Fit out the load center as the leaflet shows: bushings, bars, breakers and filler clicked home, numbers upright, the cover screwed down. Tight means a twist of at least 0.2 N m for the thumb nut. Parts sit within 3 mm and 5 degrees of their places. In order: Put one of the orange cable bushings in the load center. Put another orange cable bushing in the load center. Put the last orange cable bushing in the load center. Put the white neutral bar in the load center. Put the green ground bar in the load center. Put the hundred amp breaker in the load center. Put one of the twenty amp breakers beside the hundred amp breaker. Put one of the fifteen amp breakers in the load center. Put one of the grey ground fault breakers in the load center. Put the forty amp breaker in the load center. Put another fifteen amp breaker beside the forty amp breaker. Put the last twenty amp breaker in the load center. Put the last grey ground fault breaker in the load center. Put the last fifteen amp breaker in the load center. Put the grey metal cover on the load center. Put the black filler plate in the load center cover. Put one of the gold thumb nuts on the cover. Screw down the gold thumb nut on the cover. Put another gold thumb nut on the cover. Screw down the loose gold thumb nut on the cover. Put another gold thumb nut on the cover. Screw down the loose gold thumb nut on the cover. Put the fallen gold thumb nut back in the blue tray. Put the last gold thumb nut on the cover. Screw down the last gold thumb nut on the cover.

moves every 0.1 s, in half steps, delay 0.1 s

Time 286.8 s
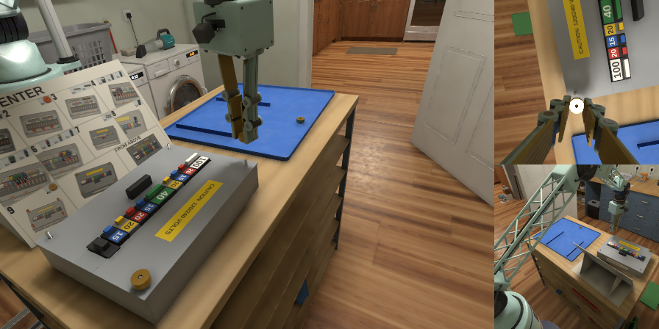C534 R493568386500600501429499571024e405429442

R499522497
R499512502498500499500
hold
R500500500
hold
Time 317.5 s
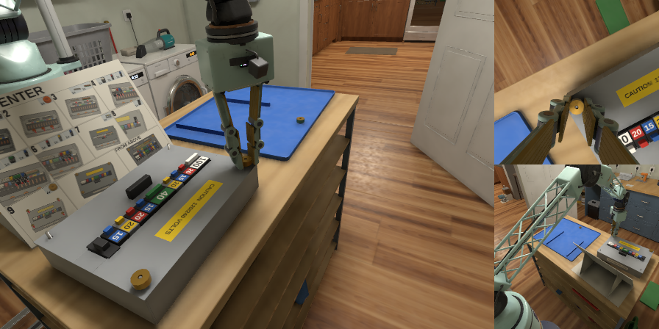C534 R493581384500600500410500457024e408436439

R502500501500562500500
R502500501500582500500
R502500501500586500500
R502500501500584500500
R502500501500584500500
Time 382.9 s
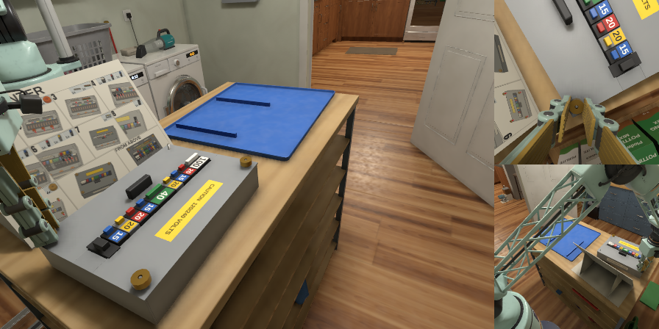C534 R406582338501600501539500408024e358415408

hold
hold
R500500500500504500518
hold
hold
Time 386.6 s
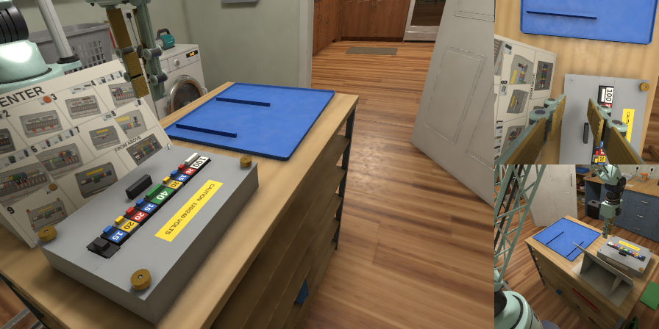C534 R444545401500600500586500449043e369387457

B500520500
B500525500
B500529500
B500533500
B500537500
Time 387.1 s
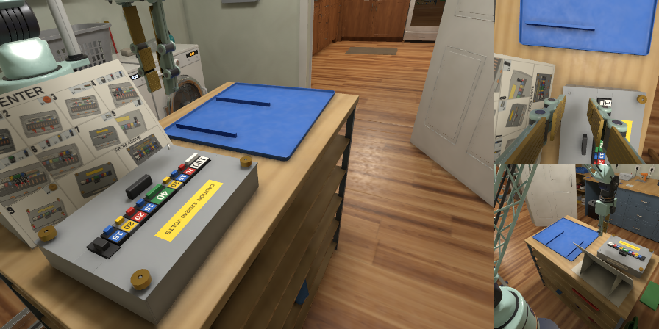C534 R449545411500600500586500449043e375387466

B500541499
B500545499
B500549500
B500553500
B500556500
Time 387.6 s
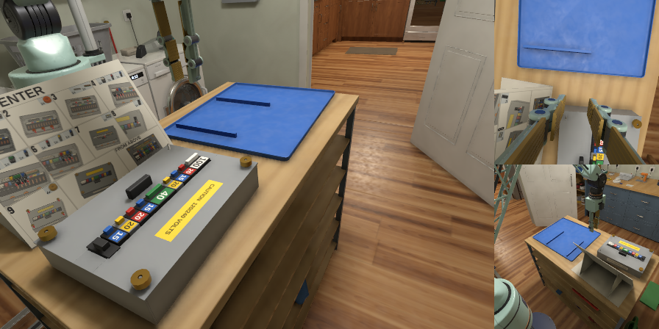C534 R460545429500600500586500449043e386387484

B500559500
B500561500
B500564499
B500567499
B500569500
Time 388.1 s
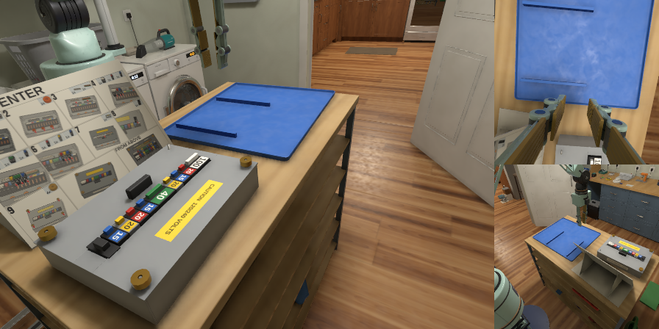C534 R476545455500600500586500449043e401387511

B500571500
B499572500
B499574499
B500575500
B500576500
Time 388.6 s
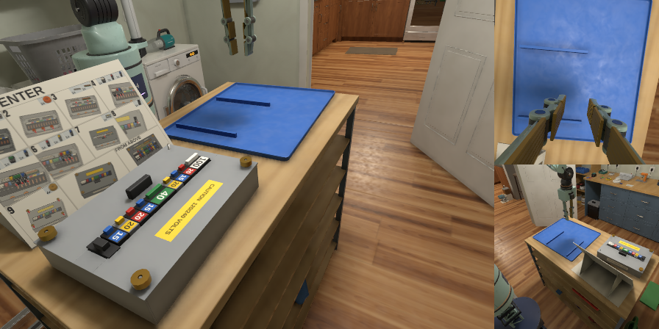C534 R494545487500600500586500449043e419387542

B500576500
B500576499
B500576499
B499576499
B499575500
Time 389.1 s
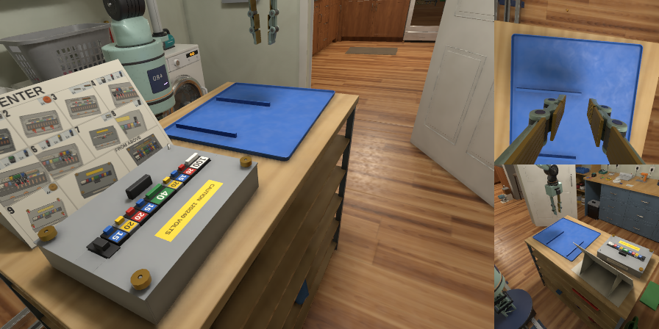C534 R514545520500600500586500449043e439387575

B500574500
B500573500
B499571499
B500569500
B500568500
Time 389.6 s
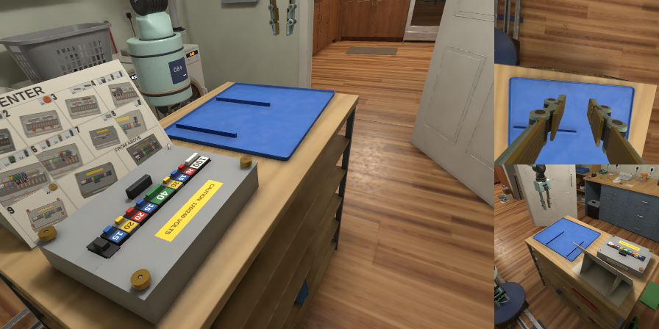C534 R532545552500600500586500449043e458387608

B499566500
B499563499
B500560499
B500557500
B500554500
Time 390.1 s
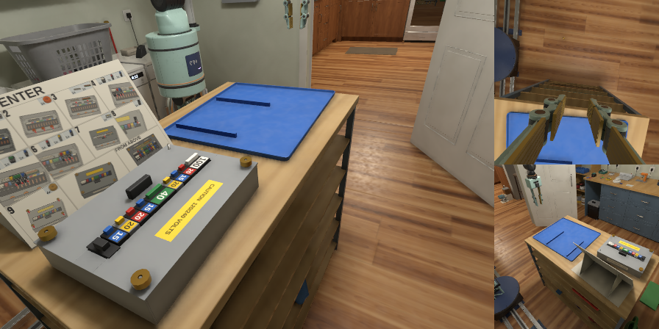C534 R549545580500600500586500448043e475387636

B500550500
B499547500
B499543500
R500500500 B500539500
B500535499
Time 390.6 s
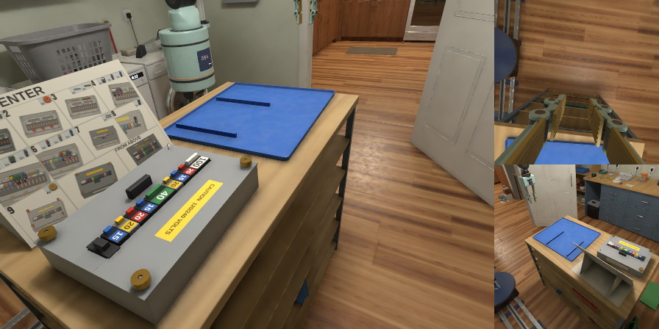C534 R562544602500600500586500448043e488387658

B500531499
B500527500
B500522500
B500517500
B500513500
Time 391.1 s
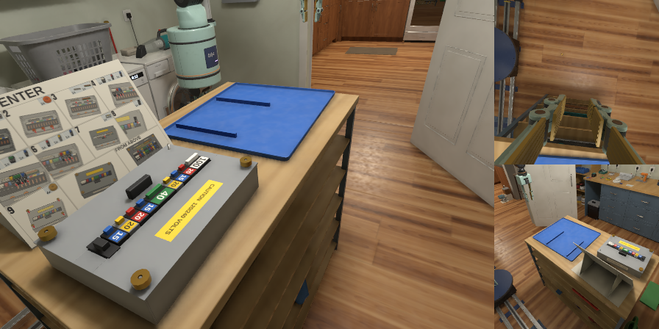C534 R570545615500600500586500448043e496387671

B499508500
hold
hold
hold
hold
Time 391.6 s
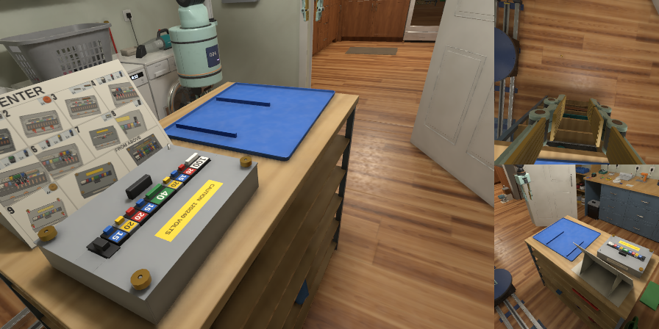C534 R572545618500600500586500448043e497387674

hold
hold
hold
R500504500
R500514500e500514500
R500528500e500528500
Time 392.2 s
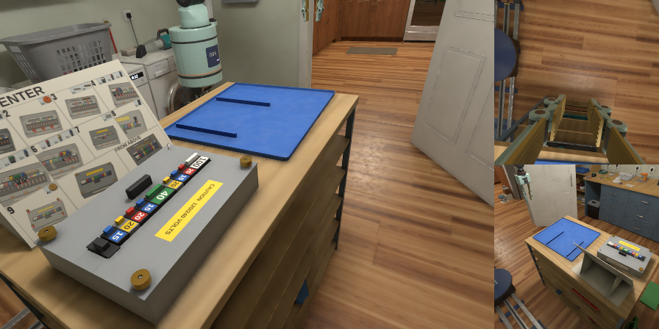C534 R572545618500600500586500448043e498387674

R500540500e500540500
R500546500e501544498
R500552500e504548497
R500552500e503546499
R500548500e501544498
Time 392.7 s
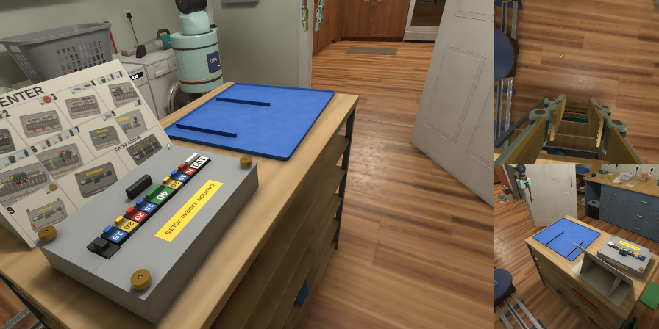C534 R572557618500600500586500448043e498397673

R500540500e499542502
R500540500e499542502
R500542500e500544500
R500546500e500544500
R500542500e500544500
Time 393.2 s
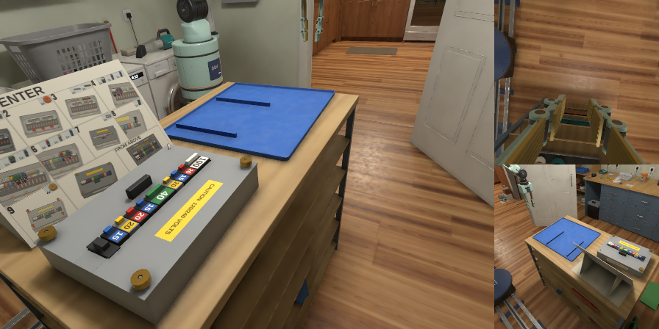C534 R572568618500600500586500448043e498408673

R500542500e500544500
R500544500e500544500
R500544500e500544500
R500546500e500544500
R500542500e500544500
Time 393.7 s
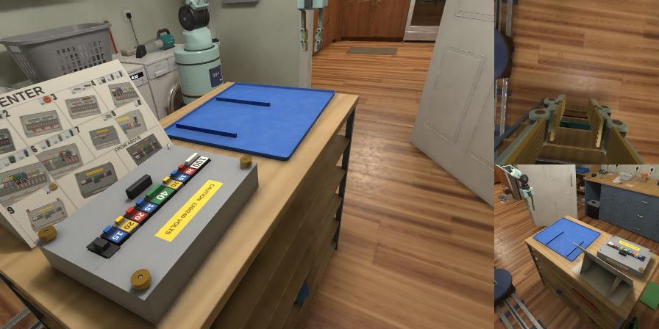C534 R572579618500600500586500448043e498419673

R500544500e500544500
R500544500e500544500
R500542500e500542500
R500538500e499540502
R500528500e496538505
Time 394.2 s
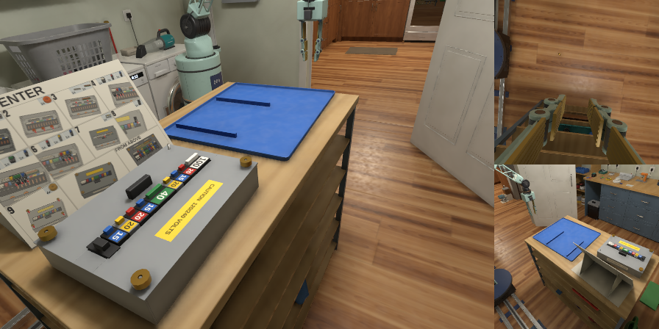C534 R572590618500600500586500448043e498430673

R500520500e496526505
hold
hold
hold
R500502500
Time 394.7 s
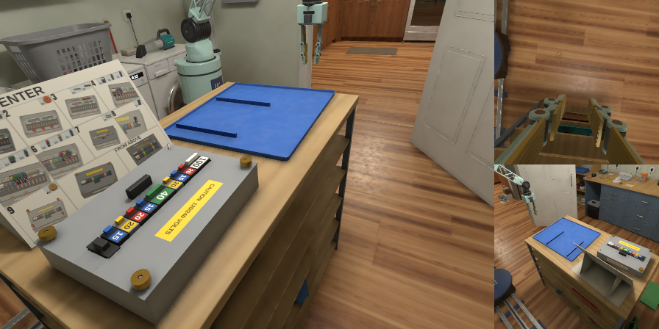C534 R572593618500600500586500448043e497436674

hold
R499506502
R497520505
R497542512503502499500
R495570520504504497500
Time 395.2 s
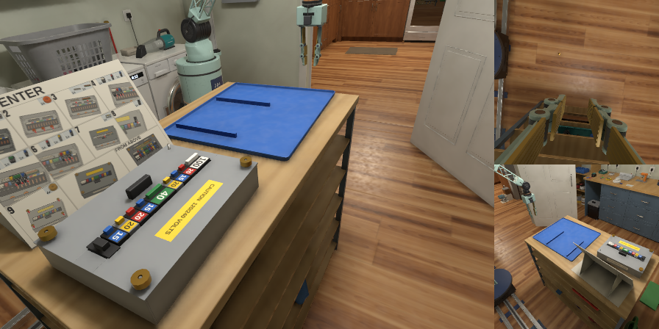C534 R571596619500600500586500448043e498436674

R490592526506506496500
R487606532509508495500
R487610533510508493500
R488612534511508492500
R487610533511510492500
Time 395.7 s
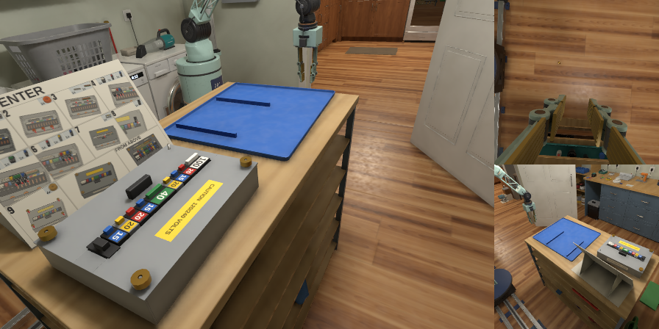C534 R569621626503600507582501443043e505444667

R487610532511510490500
R487612532512510488500
R487612533512512488500
R487608532510512487500
R489598528510512487500
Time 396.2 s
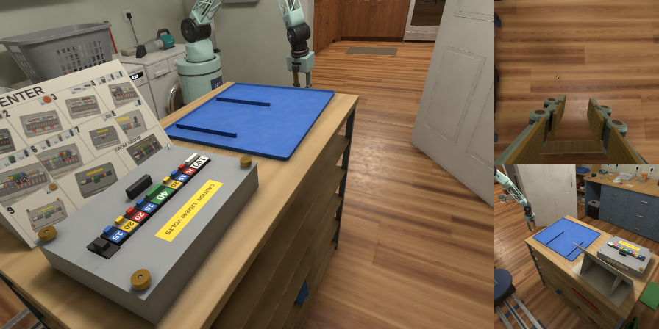C534 R566649635512598516576501436043e514459656

R488592525510510487500
R491588524510510487500
R492588527510510489500
R493588525510512489500
R490592526510512489500
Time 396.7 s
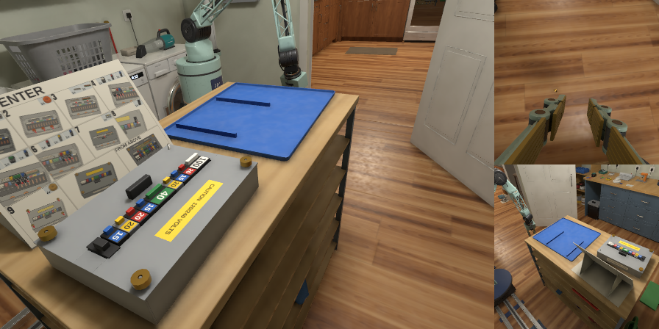C534 R563673642522595522570501429043e521477644

R490596526510512487500
R491602529510512487500
R490608531510512489500
R490610531508514488500
R490610531508514488500
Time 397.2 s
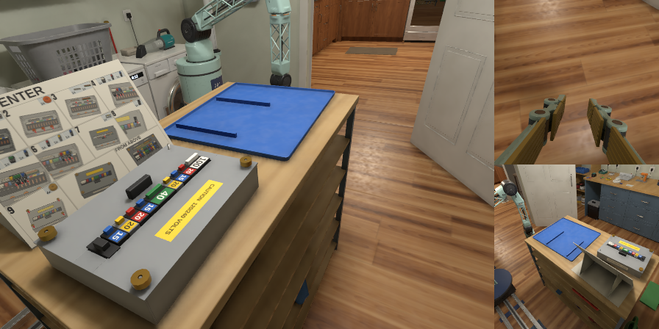C534 R561699650532591528563502422043e528502632

R488612530504514491500
R490612531502514492500
R490610531499514493500
R491610529499514493500
R490610531499514493500
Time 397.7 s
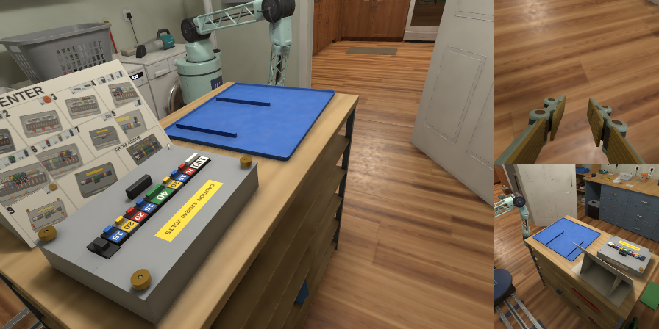C534 R558728658540587527554502416043e534534625

R488612530498514495500
R487612532498514495500
R489612533501512494500
R489612533501512494500
R490612531498512495500
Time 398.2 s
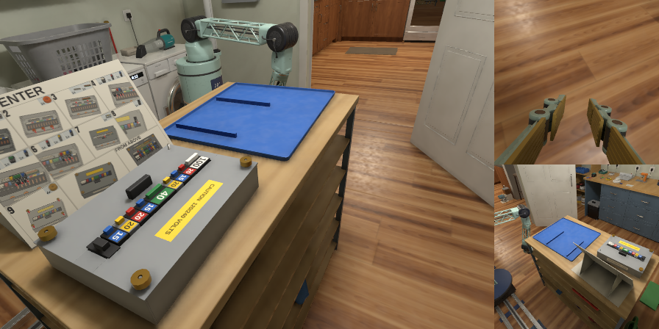C534 R555756667546585524544501410043e538567626

R489612533498510495500
R489612533498510495500
R491610529500508496500
R492608527499508497500
R492600523499508497500
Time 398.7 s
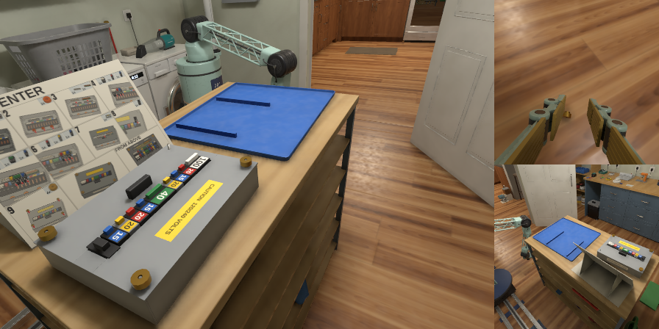C534 R552785675551583522538501407043e538599632

R493588519497508496500
R497572512
R499558506
R500542500
R500528500
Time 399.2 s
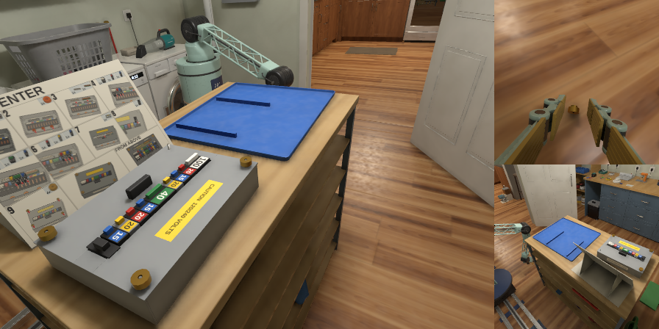C534 R551805678553583520535500406043e534622638

R500514500
hold
hold
R500500500500500500500
hold
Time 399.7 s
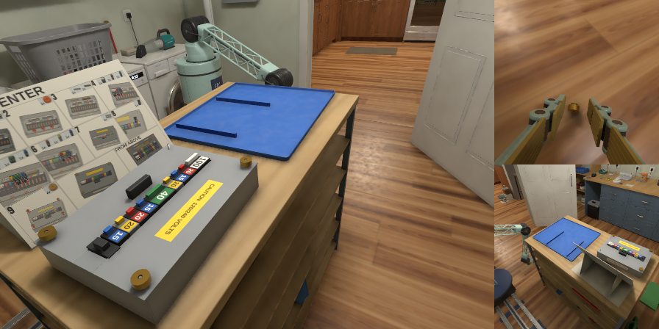C534 R551807678553583519534500406043e534625639

hold
R501508503500502500500
R502520505
R500534504500502500500
R498540504500502500500
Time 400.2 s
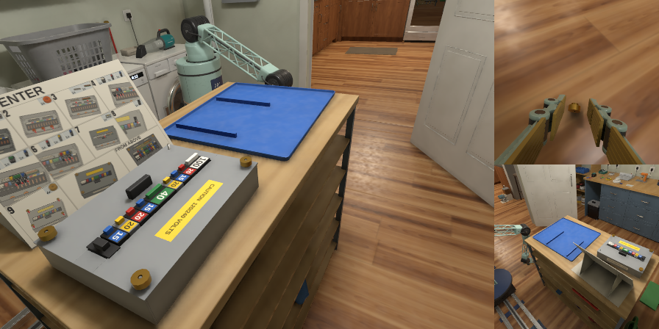C534 R551810679553583519534500406043e534627640

R499538502
R499532502
R500524500
R500514500
hold
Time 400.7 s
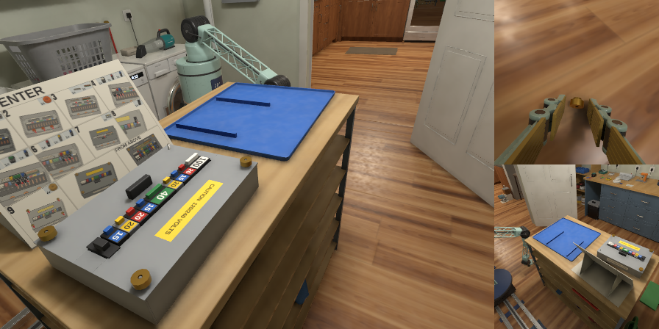C534 R551818679553582519533500406043e531635643

R500502500
R500500500499502502460
R500502500499500502460
R500500500500500500460
R500500500500500500460
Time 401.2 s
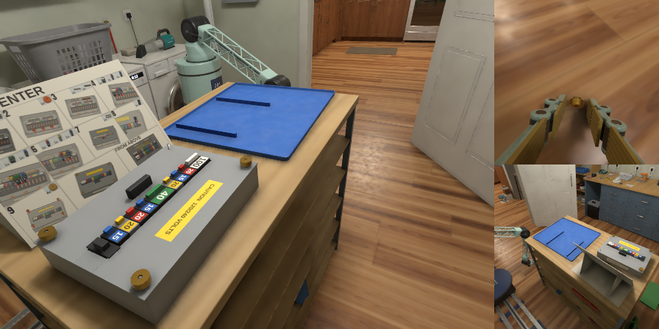C534 R551819679553583518533500406035e531635644

hold
hold
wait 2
R500488500
R500474500
R500452500
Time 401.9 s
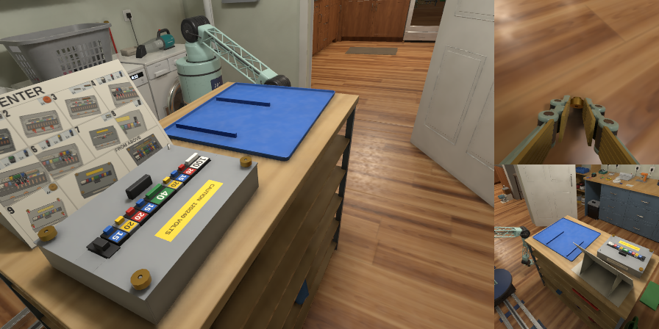C534 R551818679553583518532500405024e532635644

R502432501
R504410500
R507394499502498501500
R511386501504494502500
R514386502504488500500
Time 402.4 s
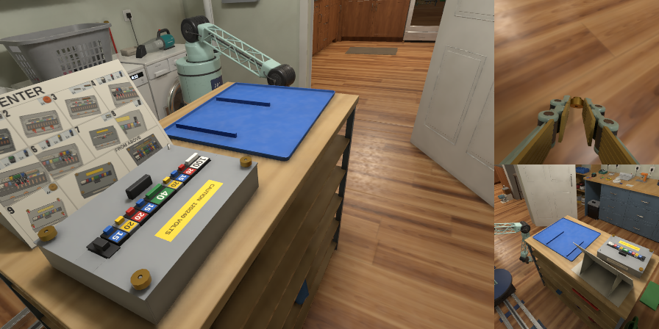C534 R551799679553583517532499405024e538618640

R518386508504480497500
R522386515501472494500
R526388519496464489500
R529388522493458486500
R532388521491452481500
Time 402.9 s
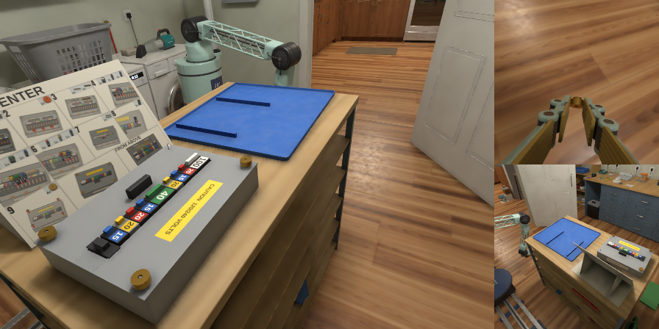C534 R556770682551583524548496413024e545589637

R535390521490448478500
R538390518488448474500
R539388516488452474500
R541388512487454472500
R539388511487454472500
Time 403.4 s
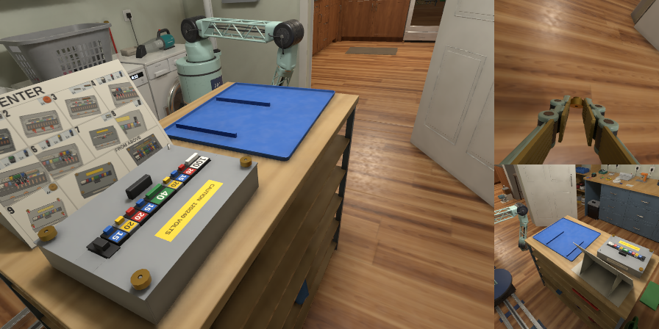C534 R565742686552578535577475441024e547563637

R540388510485454471500
R538386509484454468500
R537388506484456468500
R535388505482456467500
R534386503480456467500
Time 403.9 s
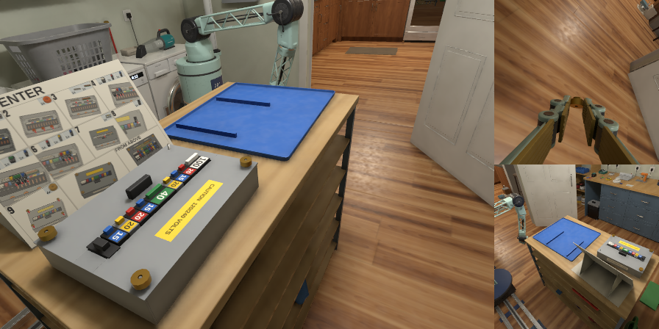C534 R574713689555571544583448480024e546537639

R535386501481456465500
R532386497479456464500
R531386495477458463500
R530384492476458462500
R530384488476458462500
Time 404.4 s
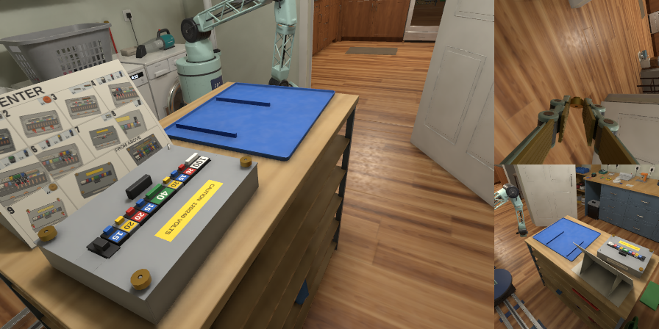C534 R582684689557565550564427522024e540511642

R527384484474456461500
R526386481472456461500
R525388479470458460500
R523388475468458459500
R520388472467458458500
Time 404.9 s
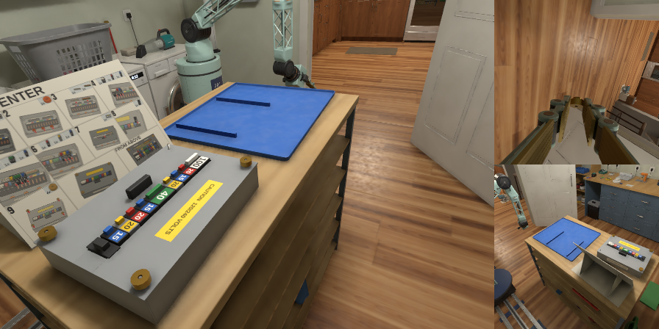C534 R589655685557560555524423559024e530487646

R519390469467458458500
R519394465467460458500
R518394457466462460500
R518396451467466462500
R521398446468470465500
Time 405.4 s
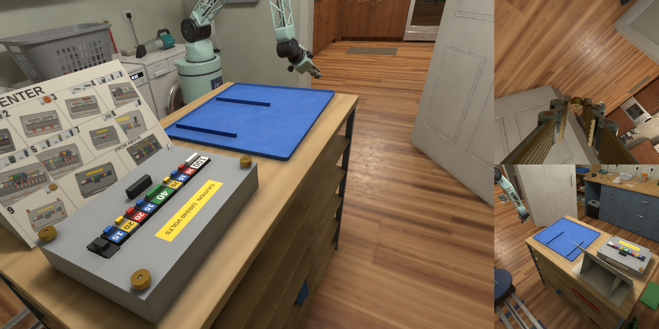C534 R594627677558558557473447580024e517466651

R525402441469476468500
R527406438471482471500
R527408433474488475500
R527414433478492476500
R526422439482496481500
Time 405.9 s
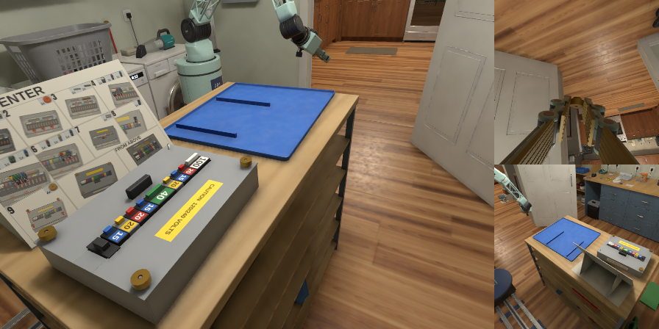C534 R600602661561558554446480582024e504451656

R525432446485500484500
R521444455488502488500
R517454464492502489500
R514468475495502491500
R508480482498502495500
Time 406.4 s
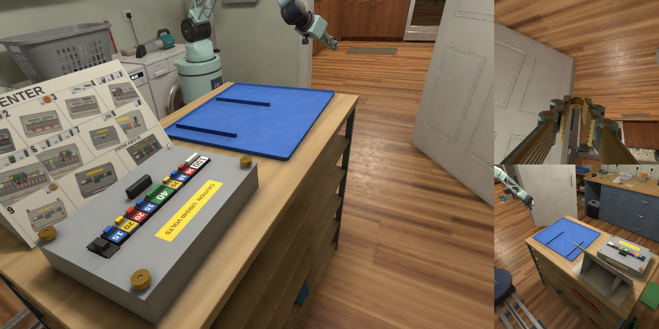C534 R605586648567557548443498582024e497444658

R504490491
hold
hold
hold
B500498500
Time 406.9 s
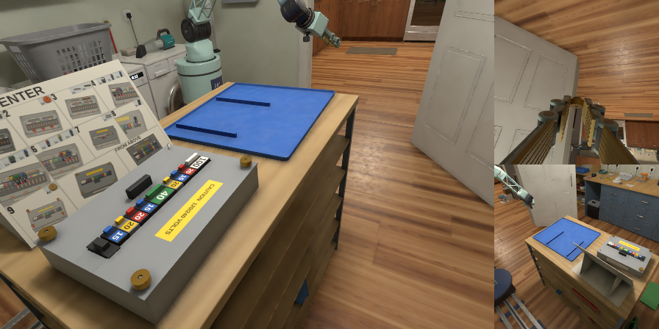C534 R606583646568556547444500583024e496443658

B500493500
B501484500
B501475500
B500467501
B500460501
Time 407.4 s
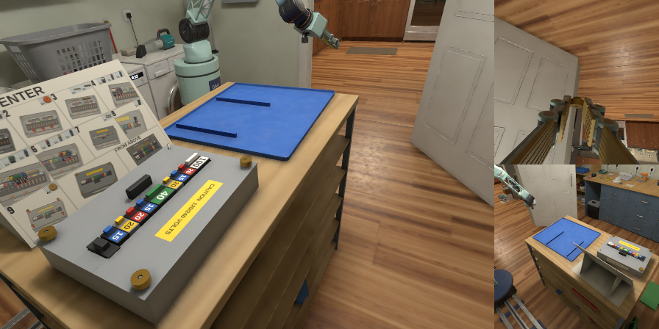C534 R603583639568556547444500583024e493443653

B501452501
B500446501
B500441501
B501437501
B501433501
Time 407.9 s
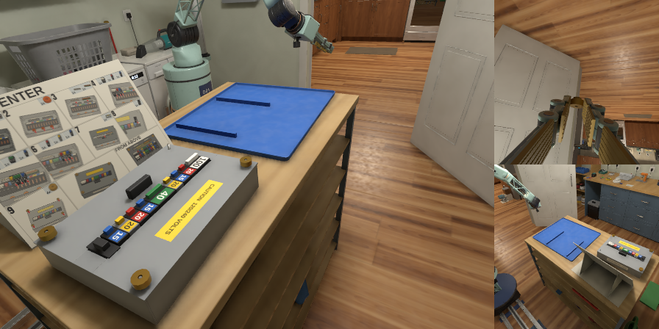C534 R590583617568556547444500583024e480443632

B500431501
R500500500 B500429501
B500429501
B500430501
B500431501
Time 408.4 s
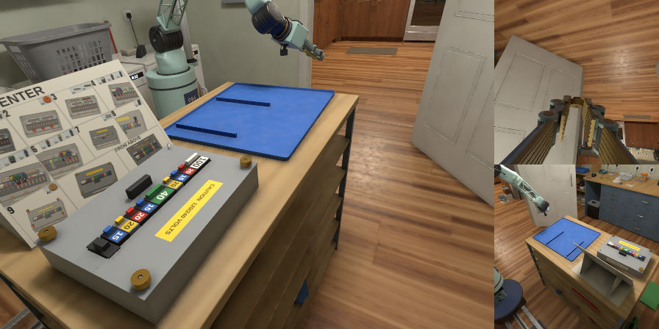C534 R572583588568556547443500582024e463443602

B500434501
B500438501
B500443501
B500449500
B500456500
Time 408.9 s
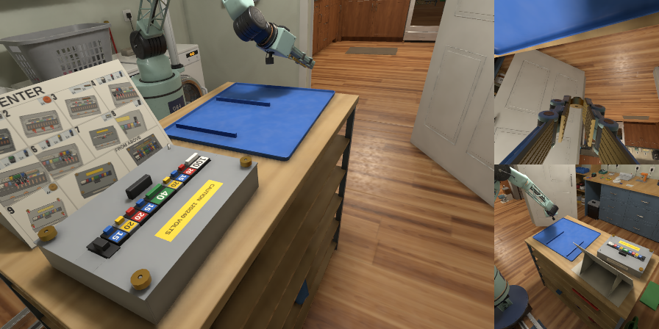C534 R556583560568556548443500582024e446443574

B500463500
B500470501
B500478501
B500487500
hold
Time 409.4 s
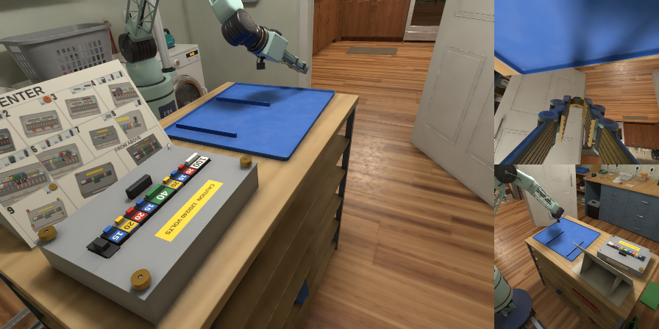C534 R548583547568556548442500582024e437443558

hold
hold
hold
hold
R493500486
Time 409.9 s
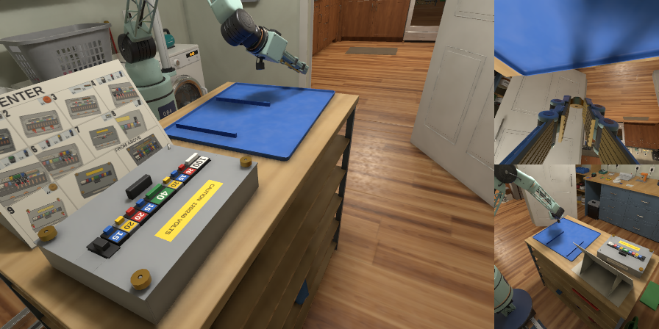C534 R547583546568556547443500582024e437443557

R487502467
R478504439
R472506418
R464506406
R462506401
